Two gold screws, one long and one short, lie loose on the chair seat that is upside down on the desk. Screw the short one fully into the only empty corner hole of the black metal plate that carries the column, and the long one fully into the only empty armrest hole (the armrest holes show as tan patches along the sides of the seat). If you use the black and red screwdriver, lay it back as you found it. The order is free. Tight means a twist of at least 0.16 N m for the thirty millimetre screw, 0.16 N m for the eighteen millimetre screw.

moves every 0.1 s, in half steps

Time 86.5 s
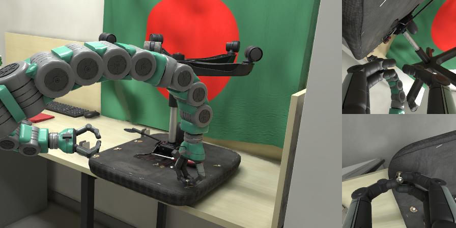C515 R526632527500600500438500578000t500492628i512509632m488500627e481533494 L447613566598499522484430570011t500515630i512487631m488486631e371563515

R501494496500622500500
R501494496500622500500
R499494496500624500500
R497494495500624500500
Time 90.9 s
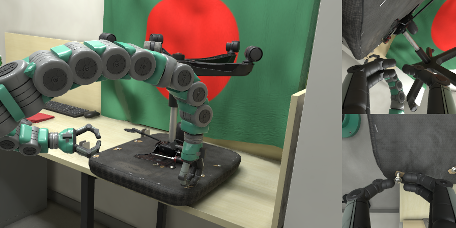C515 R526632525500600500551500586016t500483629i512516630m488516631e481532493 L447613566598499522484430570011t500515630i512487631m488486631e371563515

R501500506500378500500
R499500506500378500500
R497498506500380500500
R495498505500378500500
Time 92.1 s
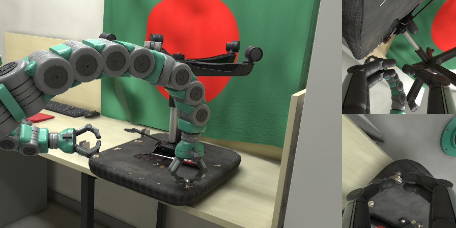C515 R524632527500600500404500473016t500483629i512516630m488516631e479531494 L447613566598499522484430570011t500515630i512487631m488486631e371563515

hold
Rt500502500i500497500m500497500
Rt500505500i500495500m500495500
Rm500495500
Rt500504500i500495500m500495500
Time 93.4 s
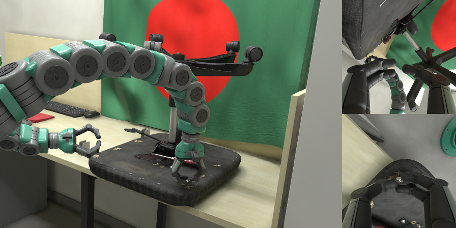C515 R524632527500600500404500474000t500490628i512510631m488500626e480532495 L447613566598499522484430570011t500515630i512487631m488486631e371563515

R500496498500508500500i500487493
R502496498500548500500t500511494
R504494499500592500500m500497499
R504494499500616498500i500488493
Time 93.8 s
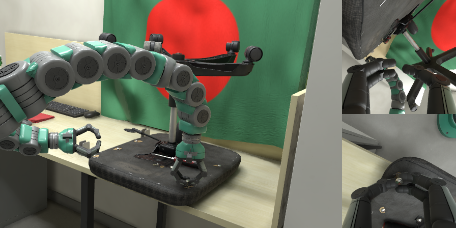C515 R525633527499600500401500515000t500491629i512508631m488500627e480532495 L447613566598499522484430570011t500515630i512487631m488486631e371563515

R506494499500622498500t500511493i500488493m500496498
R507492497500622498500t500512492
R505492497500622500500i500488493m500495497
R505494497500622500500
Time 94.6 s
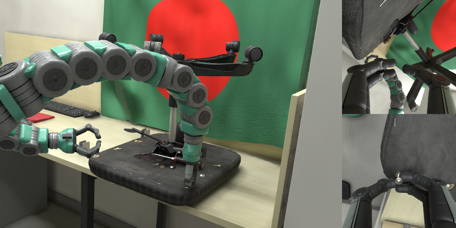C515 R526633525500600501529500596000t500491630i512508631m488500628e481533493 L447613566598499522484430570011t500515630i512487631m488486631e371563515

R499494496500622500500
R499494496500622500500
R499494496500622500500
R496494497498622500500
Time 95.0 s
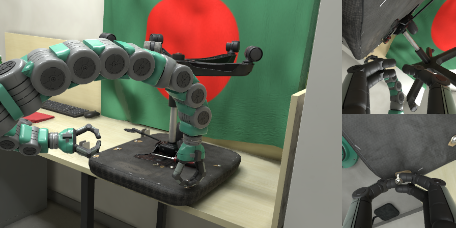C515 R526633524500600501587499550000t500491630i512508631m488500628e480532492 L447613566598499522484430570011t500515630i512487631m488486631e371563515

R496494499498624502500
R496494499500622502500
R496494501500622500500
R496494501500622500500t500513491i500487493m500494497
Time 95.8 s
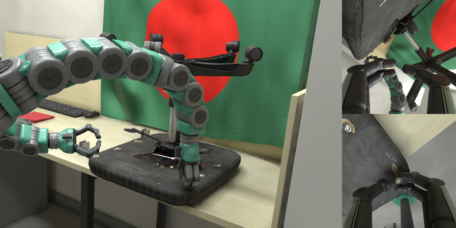C515 R524632525500600500526500404000t500491631i512507632m488499629e478532493 L447613566598499522484430570011t500515630i512487631m488486631e371563515

R499496506502622500500
R501496506502622502500
R501496504500614502500t500511492i500489493m500495496
R502496502500576500500t500504498i500496498m500498499
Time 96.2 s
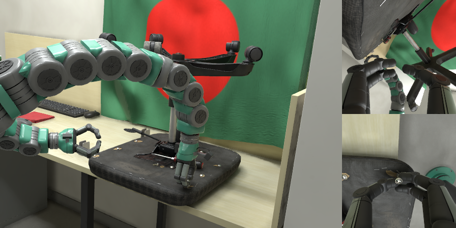C515 R524632526500600500448500414000t500491631i512507632m488499629e478533494 L447613566598499522484430570011t500515630i512487631m488486631e371563515

Rt500499500i500501500m500501500
Rt500499500
Rt500498499i500502500m500502500
Rt500498499i500503500m500503500
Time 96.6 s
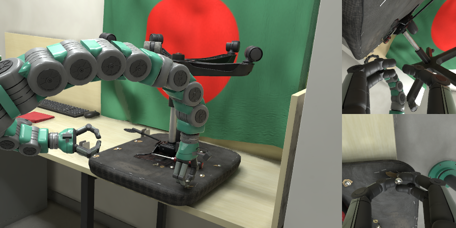C515 R524632526500600500443500418000t500488632i512509633m488501629e478533494 L447613566598499522484430570011t500515630i512487631m488486631e371563515

R500498500t500496498i500506499m500508500
Rt500492499i500509498m500513501
Rt500492498i500506498m500512501
Rt500497498i500502499m500508501
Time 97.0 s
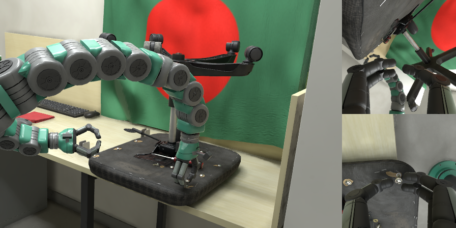C515 R524632526500600500443500418018t500480630i512517631m488513630e478532494 L447613566598499522484430570011t500515630i512487631m488486631e371563515

Rt500502499
Ri500499500
R500500500500492500500
R498500498500454500500t500501500
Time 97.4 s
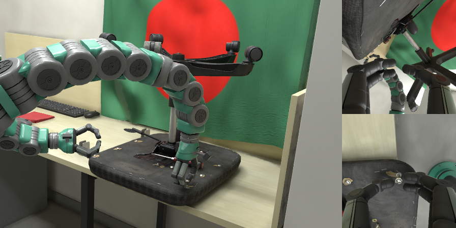C515 R524632526500600500447500415016t500483630i512516631m488515630e478532494 L447613566598499522484430570011t500515630i512487631m488486631e371563515

R499500496500410500500
R499500494500384500500
R501500494500378500500
R503500494500378500500
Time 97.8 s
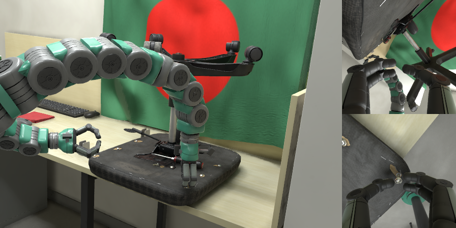C515 R524632525500600500525500403016t500483630i512516631m488515630e478531493 L447613566598499522484430570011t500515630i512487631m488486631e371563515

R503502494500378500500
R505502495500378500500
R505500497500378500500
R505500497500378500500
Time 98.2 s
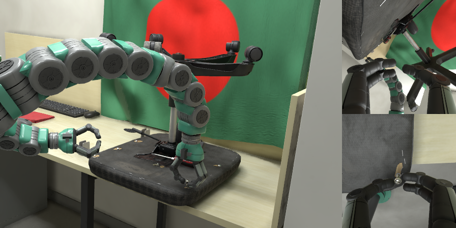C515 R525632524500600500590500456016t500483630i512516631m488515630e479531492 L447613566598499522484430570011t500515630i512487631m488486631e371563515

R506500499500378500500
R506500499500380500500
R506500501500378500500
R506500503500378498500
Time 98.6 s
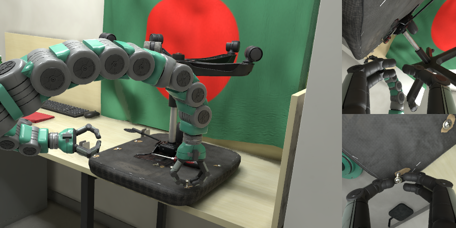C515 R526632524500600500592500539016t500483630i512516631m488515630e480532492 L447613566598499522484430570011t500515630i512487631m488486631e371563515

R505500505500378498500
R505498505500380500500
R503498505500378500500
R501500506500378500500
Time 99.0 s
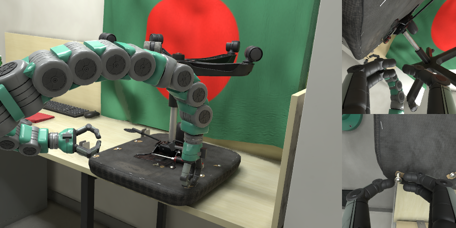C515 R526632525500600500531499595016t500483630i512516631m488515630e480532493 L447613566598499522484430570011t500515630i512487631m488486631e371563515

R499500506500378500500
R499500506500378500500
R499498506500380500500
R497500506500380500500
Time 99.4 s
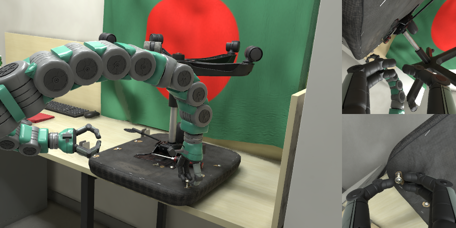C515 R526632527500600500458500591016t500483630i512516631m488515630e480533494 L447613566598499522484430570011t500515630i512487631m488486631e371563515

R495500505500378498500
R493500503500378498500
R494498501500378500500
R496500501500380500500
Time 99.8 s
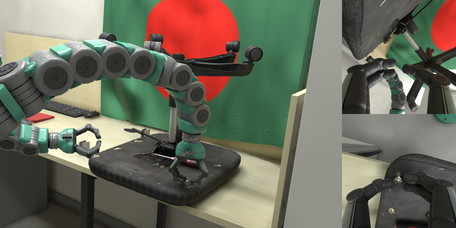C515 R525632527500600500404500527016t500483630i512516631m488515630e480532494 L447613566598499522484430570011t500515630i512487631m488486631e371563515

R496500501500386500500
R496500499500426500500
R498500500500470500500
hold
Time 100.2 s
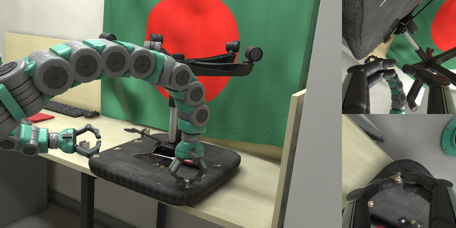C515 R524632527500600500404500473016t500483630i512516631m488515630e479531494 L447613566598499522484430570011t500515630i512487631m488486631e371563515

hold
R503500494
R506500489
hold
hold
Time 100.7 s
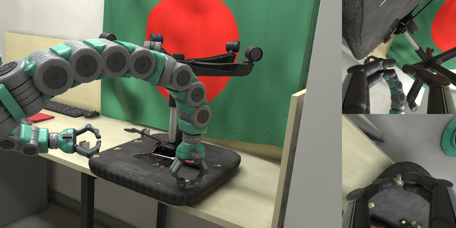C515 R525632526500600501404500474016t500483630i512516631m488515630e480531493 L447613566598499522484430570011t500515630i512487631m488486631e371563515

hold
hold
Rt500505500i500495500m500495500
hold
Rt500505500i500495500m500495500
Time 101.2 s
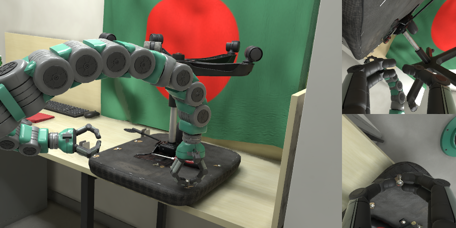C515 R525632526500600500404500474008t500487630i512512631m488511630e480531493 L447613566598499522484430570011t500515630i512487631m488486631e371563515

Rt500504500i500495500m500495500
Rt500499499i500495499m500495500
R500500500t500498499i500495500m500495500
Rt500501498i500499499m500499499
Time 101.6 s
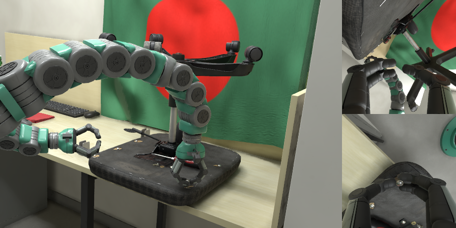C515 R525632526500600500404500474004t500486630i512508631m488507631e480532493 L447613566598499522484430570011t500515630i512487631m488486631e371563515

Rt500506497i500498498m500498498
Rt500508496i500496497m500496497
Rt500508496i500495497m500495497
Rt500508496i500495497m500495497
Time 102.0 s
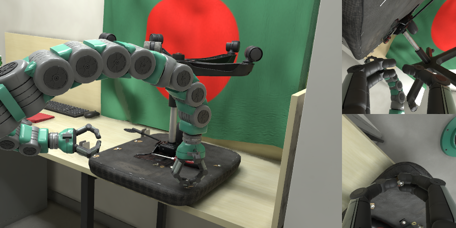C515 R525632526500600500404500474000t500489629i512507630m488506630e480532493 L447613566598499522484430570011t500515630i512487631m488486631e371563515

Ri500495497m500495497
hold
R500496500
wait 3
R500496500500506498500
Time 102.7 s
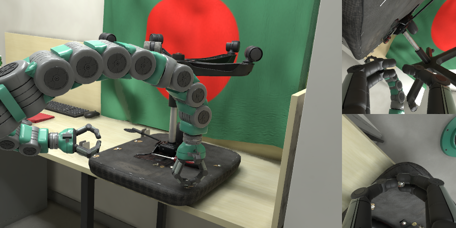C515 R526633526500600500403500474000t500491628i512504629m488506630e480532494 L447613566598499522484430570011t500515630i512487631m488486631e371563515

R500496500500518498500
R500496502500528500500
R500494502500534500500
R500494502500534500500t500506497i500497499m500495498
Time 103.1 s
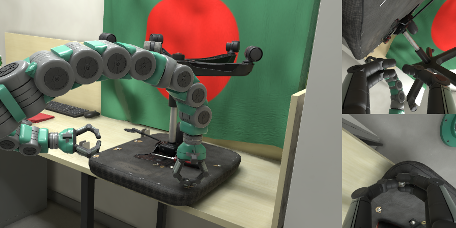C515 R526633526500600500400500493000t500492628i512504629m488504629e480532494 L447613566598499522484430570011t500515630i512487631m488486631e371563515

R500494502500534500500
R500494502500534500500
R500494502500534500500t500507497i500496498m500496498
R500494502500532500500
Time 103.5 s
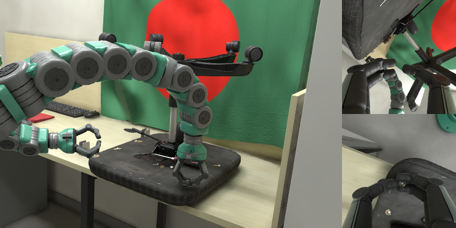C515 R526633526500600500401500514000t500493628i512503629m488503629e481533494 L447613566598499522484430570011t500515630i512487631m488486631e371563515

R500494502500532498500
R500494502500534498500t500507496i500495498m500496498
R500494502500534500500
R502494500500534500500
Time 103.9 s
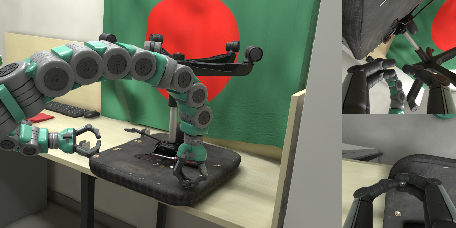C515 R526633525500600500408500538000t500494629i512502630m488502629e481533494 L447613566598499522484430570011t500515630i512487631m488486631e371563515

R500494500500534500500
R500494502500534500500t500507496i500495497m500495498
R500494502500534500500
R500492502500532498500
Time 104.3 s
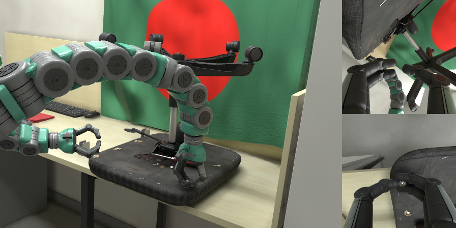C515 R526633525500600500419500559000t500494629i512501630m488501630e481533493 L447613566598499522484430570011t500515630i512487631m488486631e371563515

R502492500500532498500
R502492500500526500500
R502492502500516500500
hold
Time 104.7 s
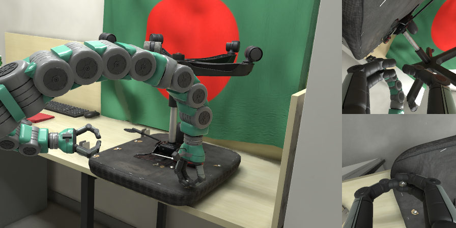C515 R526633525500600500429500570000t500495629i512501630m488501630e481533493 L447613566598499522484430570011t500515630i512487631m488486631e371563515

hold
R502492502500506500500
R502492502502532500500
R502492500502562500500
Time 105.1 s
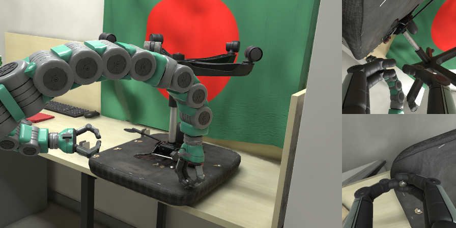C515 R526633525500600500435500576000t500495629i512501630m488501630e481533493 L447613566598499522484430570011t500515630i512487631m488486631e371563515

R502492500500580500500t500507495i500496497m500495497
R500492502500584500500i500495497
R500492502500584500500
R502492500500584500500
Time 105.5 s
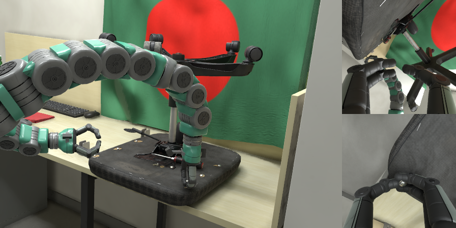C515 R526633524500600500492500600000t500495629i512500630m488501630e480532492 L447613566598499522484430570011t500515630i512487631m488486631e371563515

R502492500500584500500t500507495
R502492500500584500500
R502494500500584500500
R502496498500584500500
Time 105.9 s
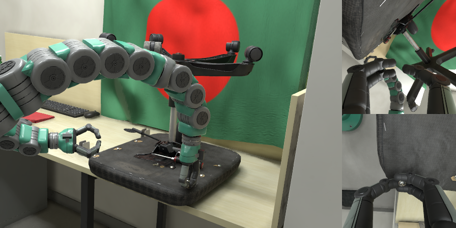C515 R525633524501600500548500588000t500495629i512499630m488501630e480532493 L447613566598499522484430570011t500515630i512487631m488486631e371563515

R502496498502584500500
R500494498502584500500
R500494498500584502500
R501494496500584502500
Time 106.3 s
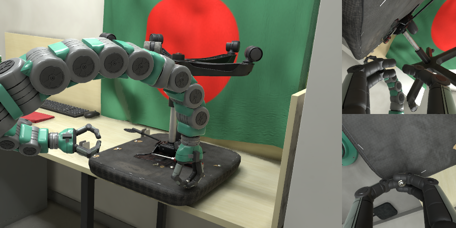C515 R524633524500600500588500547000t500495629i512498629m488501630e479532493 L447613566598499522484430570011t500515630i512487631m488486631e371563515

R499496496502586502500m500494497
R500496498502586500500
R500496498500584500500
R501496496500584500500
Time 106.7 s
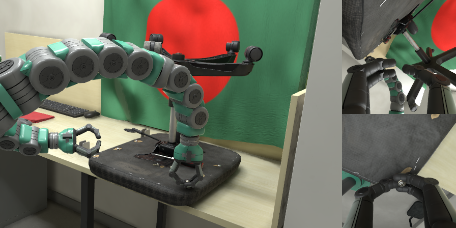C515 R524633525501600500600499491000t500495629i512498630m488500630e479532493 L447613566598499522484430570011t500515630i512487631m488486631e371563515

R498496498500584500500
R498498498502584500500
R500498498502584502500
R498498498502584502500
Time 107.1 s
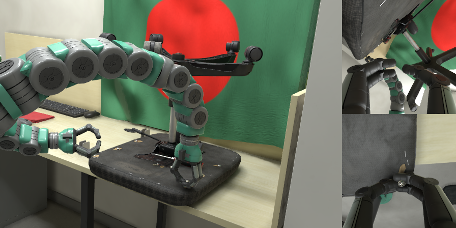C515 R523634526500600500578500438000t500495629i512498629m488500630e479532493 L447613566598499522484430570011t500515630i512487631m488486631e371563515

R498498498500584500500
R500498498500584500500
R500498498500584500500
R500496500502586500500
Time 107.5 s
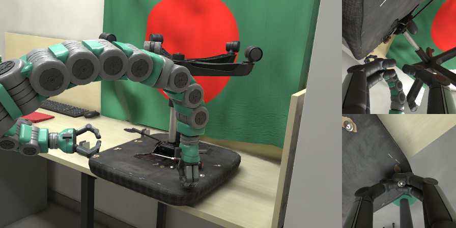C515 R524634526500600500538500408000t500495629i512496629m488500630e479533494 L447613566598499522484430570011t500515630i512487631m488486631e371563515

R500496500500586500500
R502496500500584500500
R502496500500584498500
R500496500500578498500
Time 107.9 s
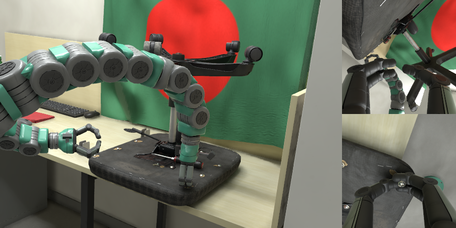C515 R524634527500600500480500402000t500495629i512496628m488500630e479534495 L447613566598499522484430570011t500515630i512487631m488486631e371563515

R498496498500552500500
R498496498
R496496497500506500500
hold
